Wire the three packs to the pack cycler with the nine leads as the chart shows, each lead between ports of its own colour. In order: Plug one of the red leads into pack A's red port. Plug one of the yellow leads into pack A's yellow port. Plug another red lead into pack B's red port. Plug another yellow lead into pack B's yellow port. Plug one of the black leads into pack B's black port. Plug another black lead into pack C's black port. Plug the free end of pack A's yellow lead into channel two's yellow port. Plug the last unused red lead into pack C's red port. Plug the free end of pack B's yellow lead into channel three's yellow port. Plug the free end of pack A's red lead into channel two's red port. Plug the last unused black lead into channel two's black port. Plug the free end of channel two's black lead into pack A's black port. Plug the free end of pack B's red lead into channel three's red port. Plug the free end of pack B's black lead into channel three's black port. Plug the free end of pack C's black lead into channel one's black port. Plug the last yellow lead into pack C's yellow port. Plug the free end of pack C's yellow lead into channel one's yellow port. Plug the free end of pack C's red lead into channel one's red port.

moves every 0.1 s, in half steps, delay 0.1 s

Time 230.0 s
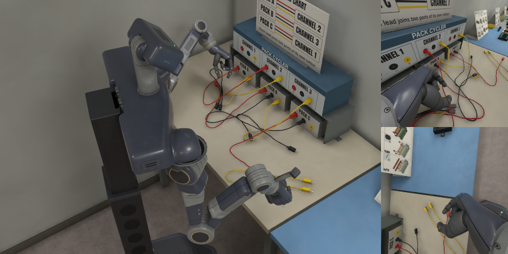C543 R563808502530544585534578448013t516527624i515567625m507543574r490540566l478539559e489825472 L516816663489580441401496512013t515473624i515432625m506457574r490459566l478461560e456795637

L484552493503526493500e505494505
L493530495e499496504
L496512499502502500500
hold
hold
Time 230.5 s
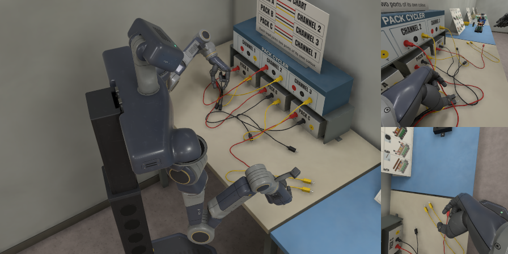C543 R563808502530544585535578448013t516527624i515567625m507543574r490540566l478539559e488825472 L513827662483581444404500528013t515473624i515432625m506457574r490459566l478461560e456795638

hold
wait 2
L500510482
L502524465
L503534452
L503538448
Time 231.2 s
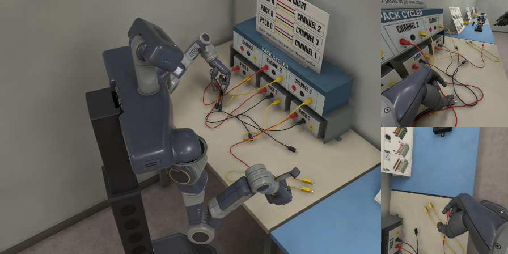C543 R563808502530544585534578448013t516527624i515567625m507543574r490540566l478539559e488825472 L513829659483581444404500528013t515473624i515432625m506457574r490459566l478461560e455798635

L501540451
L501540459
L501542477
L501540494
L500534500
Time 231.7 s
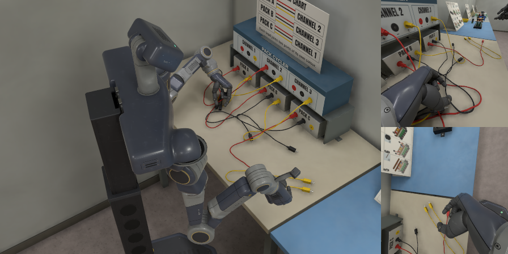C543 R563808502530544585534578448013t516527624i515567625m507543574r490540566l478539559e488825472 L514841648483581444404500528013t515473624i515432625m506457574r490459566l478461560e452807626

L498528500
L498522500500500500500
L502518500
L508510498r500501501
L513502495
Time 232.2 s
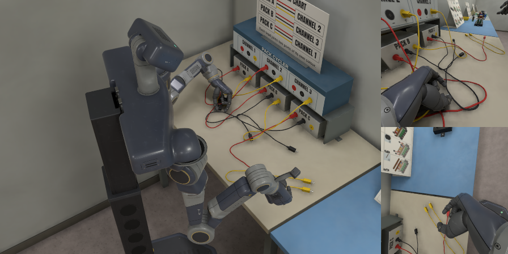C543 R563808502530544585534578448013t516527624i515567625m507543574r490540566l478539559e488825472 L514849648483581444404500528013t515473624i515433625m506457574r490459566l478461560e454807626

L517498494
L519496494
L516494496500498500500
L510490498500496500500
L498484502500488500500
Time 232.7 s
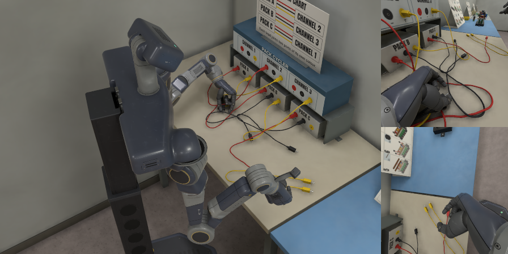C543 R563808502530544585534578448013t516527624i515567625m507543574r490540566l478539559e488825472 L519849648483581444404499527013t515473624i515433625m506457574r490460567l478461560e456807626

L490480510500478500500
L484482520500468498500
L481486527500460498500e468518477
L483490524500460500500e470516476
L486492520500468500500e481514478
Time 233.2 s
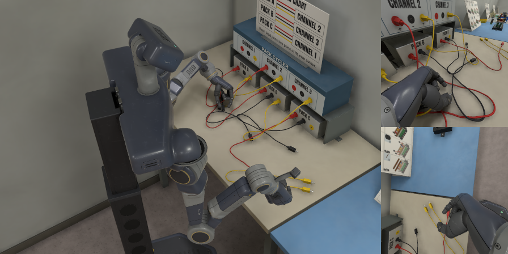C543 R563808502530544585535578448013t516527624i515567625m507543574r490540566l478539559e488824472 L517845653500581441400500500013t515473624i515433625m506457574r490460567l478461560e449811621

L492496510500482500500
L498498502
hold
hold
hold
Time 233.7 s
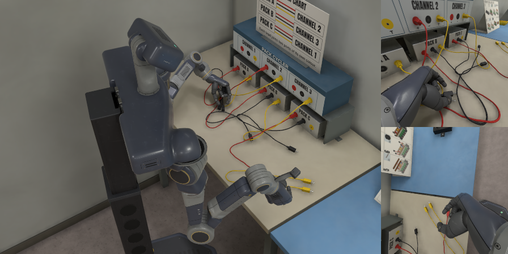C543 R563808502530544585534578448013t516527624i515567625m507543574r490540566l478539559e488824472 L516844655507581441401500488013t515473624i515433625m506457574r490460567l478461560e448812619

L500500490500504500500
L503502479500510500500
L508504472500514500500
L509504469500516500500
L506508474500514500500
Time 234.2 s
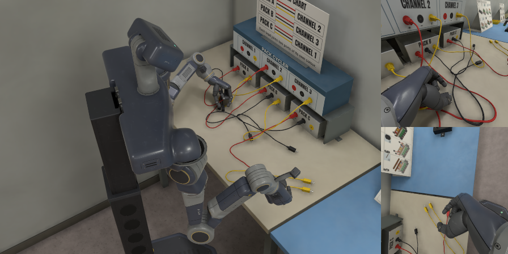C543 R563808502530544585534578448013t516527624i515567625m507543574r490540566l478539559e488824472 L517845651502581441400500496013t515473624i515433625m506457574r490460567l478461560e449813619

L502512483500510500500
L500516492
L500516498
L498512502
L495506507
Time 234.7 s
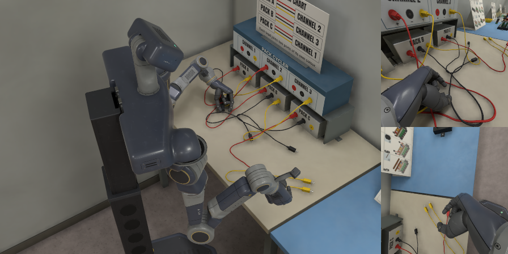C543 R563808502530544585534578448013t516527624i515567625m507543574r490540566l478539559e488824472 L518849648498581441400500503013t515473624i515433625m506457574r490460567l478461560e450813618

L496502509t499501500
L498500511r500499499
L498500511
L498500511
L498500511
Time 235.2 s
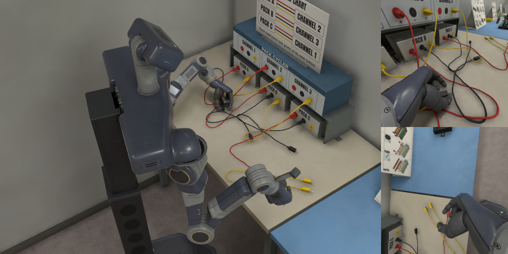C543 R563808502530544585534578448013t516527624i515567625m507543574r490540566l478539559e488824472 L517850651498581441400500502014t515473624i515433625m506457574r490459566l478461560e451812620

L498500511t500497500i500503500
L498500511t500493498i501507498m500500498r500500498l501499498
L498500509t500489497i501510497m500500497r500500497
Lt499502501i500498501m500500501r500501501l501500500
Lt499507502i499494502r500500502l500500501
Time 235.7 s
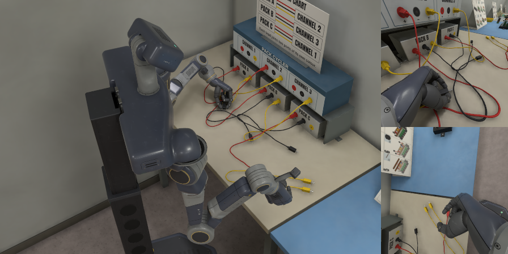C543 R563808502530544585534578448013t516527624i515567625m507543574r490540566l478539559e488824472 L517850654498581441400500502003t516466622i516440623m506457572r490459564l479460558e452810623

Lt498509502i499494502r500500503
Li499497500l500500501
Lt498505501i499498500
Li499498500
Lt498503500i500499500r500500499
Lt498502500i500501500
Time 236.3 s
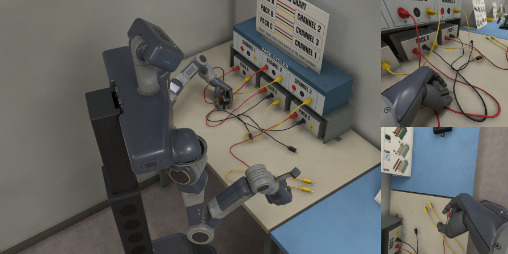C543 R563808502530544585534578448013t516527624i515567625m507543574r490540566l478539559e488824472 L517850654498581441400500502015t516475625i515433625m506456574r490460567l479461560e452810623

Li500501500
Lt498501500
hold
L500500498
L502500502t498500500
L506498507502502498500
L507498511502508498500
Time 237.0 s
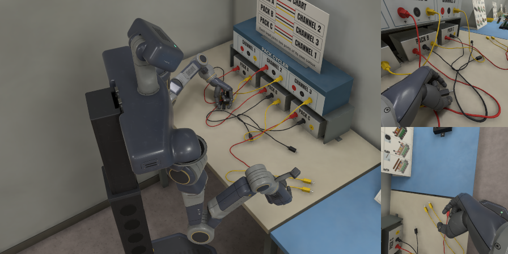C543 R563808502530544585534578448013t516527624i515567625m507543574r490540566l478539559e488824472 L518850654498581441400500503015t515475625i515434625m506456574r490460566l479461560e452809624

L505500511500514500500t498499500
L503500512
L500500510t497498500
Lt497498499
hold
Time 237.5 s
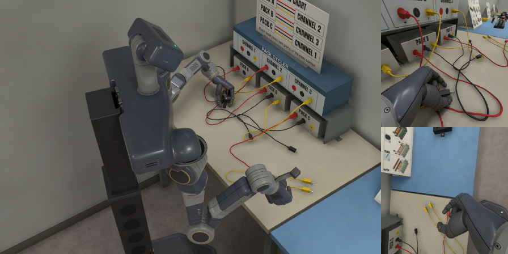C543 R563808502530544585534578448013t516527624i515567625m507543574r490540566l478539559e488824472 L519850657495581441400500509014t516474625i515434625m506456574r490460566l479461560e455805629

hold
hold
Lt497500500
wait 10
Lt497501500
hold
Lt499496500i500505500
L498500500t500496500
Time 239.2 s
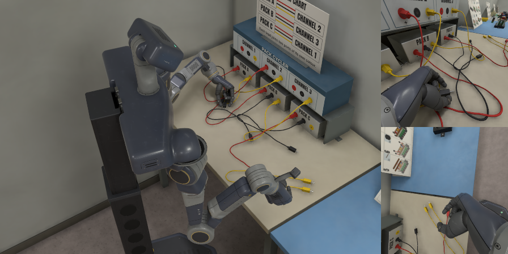C543 R563808502530544585534578448013t516527624i515567625m507543574r490540566l478539559e488824472 L519850658495581441400500509013t515473624i515434625m506456574r490460566l479461560e455805629

Lt500495500i500506500
L500500500t500495500i501506500
Lt499496500i501506500
Lt499495500i501506500
L497498497t499497499i500504499
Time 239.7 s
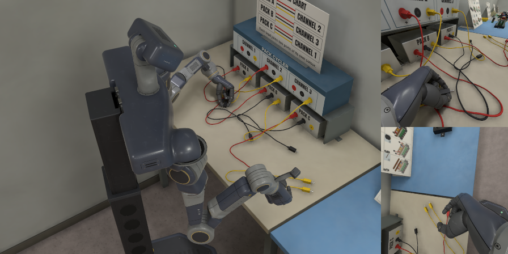C543 R563808502530544585534578448013t516527624i515567625m507543574r490540566l478539559e488824472 L519850658495581441400500509005t516468625i516441626m506456574r490460566l479461560e456805629

L497492497t500488497i502512496m500500498r500500498l500500498
L498484492t501483495i503517494m500500497r500500497
L496474482500498500500t500488496i502512496m500500497r500500497l501500497
L493468471500496500500t500489497i501511497m500500497r500500497
L492464457500494500500i501511496m500500497r500500497l501499497
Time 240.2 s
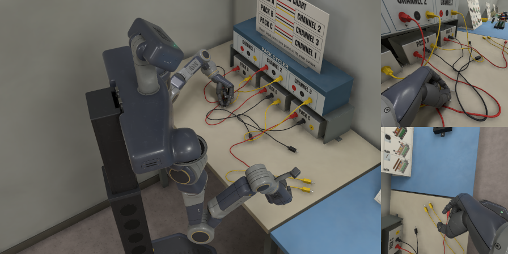C543 R563808502530544585534578448013t516527624i515567625m507543574r490540566l478539559e488824472 L519847656495581441400500508002t516467625i517443626m506456572r490460563l479461558e454806627

L493468444500490500500t501487496i502513495m500500497r500500497e473534455
L499480433500488498500t501485495i503515494m500500497r500500497l500500498e475540442
L505490423498488498500t501483495i503517494m500500497r500499497l500500498
L508494416498488500500t501481494i503519493m500500497l500500498
L507496414500488500500t502479493i503521492m500500497r500499498l500499498
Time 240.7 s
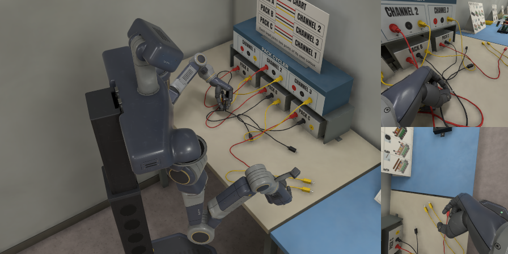C543 R563808502530544585534578448013t516527624i515567625m507543574r490540566l478539559e489825472 L518840638502581441400500497002t515467625i516443626m506456567r490459559l479460553e447819608

L507498414500486500500m500500497r500499498
L508498418500486500500i503521491m500499498l500499499
L508500426500488500500r499499499l500499499
L505508441498492500500
L502524471498496500500
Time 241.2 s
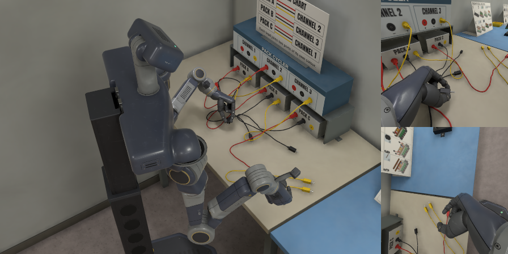C543 R563808502530544585534578448013t516527624i515567625m507543574r490540566l478539559e489825472 L521840618509581442401500485001t513466625i523444626m506455563r490458557l478459552e448824588

L499534496t507481493i496518491m500500499r500499499
L497534505t507486496i494513495
L497528503t508490497i493509496
L498518502
L498510500i500512496
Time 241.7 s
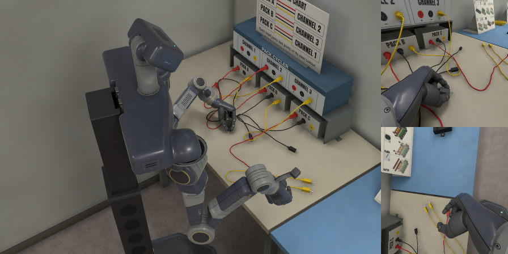C543 R563808502530544585534578448013t516527624i515567625m507543574r490540566l478539559e489825472 L521848615509581442401500484002t513466624i518443627m506455562r490457556l478458551e448825582

Lt501489497
hold
Lt498489497
hold
hold
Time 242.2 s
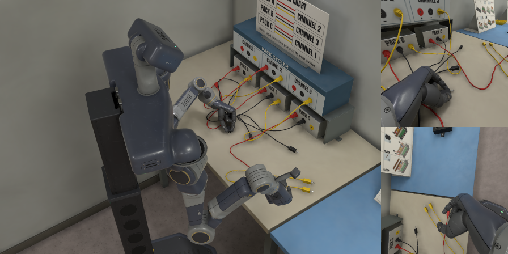C543 R563808502530544585534578448013t516527624i515567625m507543574r490540566l478539559e489825472 L521849616509581442401500484003t516467625i516443626m506455562r490457556l478458551e448825582

hold
hold
L498500500
Lt499489497m500500501
hold
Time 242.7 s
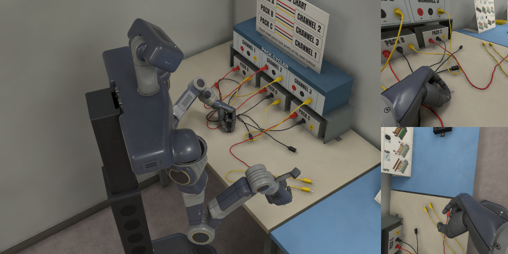C543 R563808502530544585534578448013t516527624i515567625m507543574r490540566l478539559e489825472 L521849616509581442401500484003t515467625i516443626m506455562r490457556l478458551e448825582

hold
Lt500493498i502508497
Lt500498500i500502500
Lt501501500i500499500m500500499
Lt500503500i499498500
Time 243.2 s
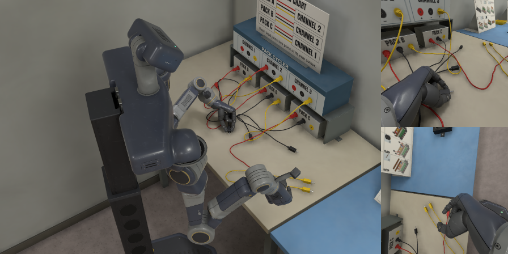C543 R563808502530544585534578448013t516527624i515567625m507543574r490540566l478539559e489825472 L521849616509581442401500484004t514467625i516442627m506455563r490457556l478458551e448825582

Lt500504499i499497499
Lt500505499i499493499m500500501r500500501l500500501
Lt500508500i499491499m500501505r500501504l501502503
Lt501503500i500494499m500503506l501502505
Lt501500500m500501507r500502506l500501503
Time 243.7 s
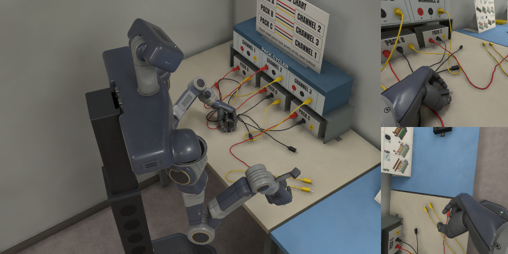C543 R563808502530544585534578448013t516527624i515567625m507543574r490540566l478539559e489825472 L521849616509581442401500484013t514473624i515435626m506456564r490458557l478459552e448825582

Lm500500504r500500504l500500502
Lm500500503r500500503l500500502
Lm500500502r500500502
L498500500m500500502r500500502l500500502
L498500502502508500500m500500502r500500502
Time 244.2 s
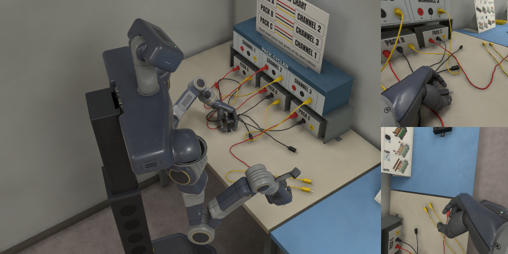C543 R563808502530544585534578448013t516527624i515567625m507543574r490540566l478539559e489825472 L521849616509581442401500484014t515474624i515432625m507457571r490459564l478460557e448825582

L499500504502512500500l500500502
L497502507m500499502r500501501l501500501
L497502507r500501501
Li500499500l501501501
Lt499494499i500505499m500500499r500500499l500501500
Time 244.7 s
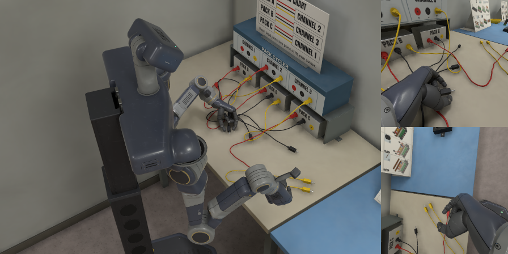C543 R563808502530544585534578448013t516527624i515567625m507543574r490540566l478539559e489825472 L521850617506581442401500489014t516473624i515433625m507457574r490460566l479460559e448825586

Lt500487496i502512497m500500497r500500497l500500497
Lt500482494i502517495l501500497
Lt499505501i499496501m500500499r500500499l501500500
L498500498t499510503i498492503m500500502r500500502l500500502
Lt499511503i498491503l500500502
